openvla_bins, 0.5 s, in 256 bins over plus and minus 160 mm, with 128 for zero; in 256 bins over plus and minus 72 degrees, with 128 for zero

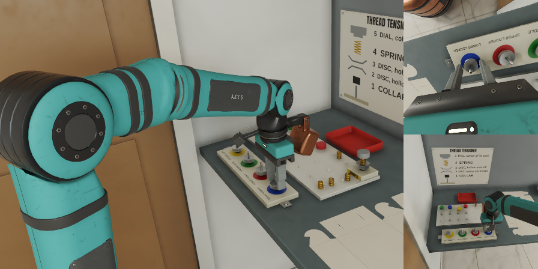R 188 115 996, 14 89 43, -34 -37 87, 39. Camera 600, -14 -89 -43

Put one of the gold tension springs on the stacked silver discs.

175 101 118 128 128 128 52
